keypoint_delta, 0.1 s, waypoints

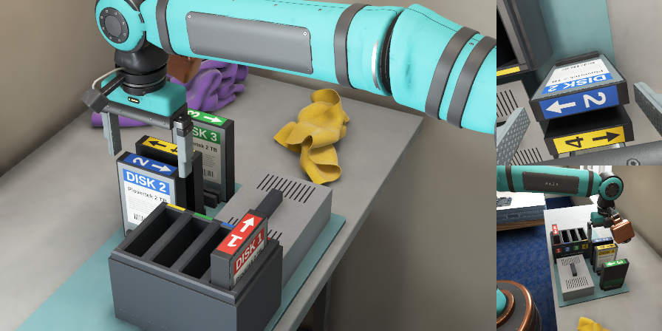R -141 670 974, 1 100 0, -88 1 47, 110. Camera 839, 0 58 82, 100 0 0

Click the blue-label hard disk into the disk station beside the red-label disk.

R500534499500500501499499500
